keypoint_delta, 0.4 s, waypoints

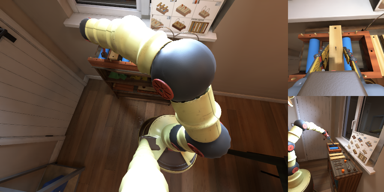R -187 487 559, 10 78 62, 99 -1 -15, 51. Base. Camera 627, 0 93 36, 100 0 0

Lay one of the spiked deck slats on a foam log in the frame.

R411508513508499500488501504 B500500500
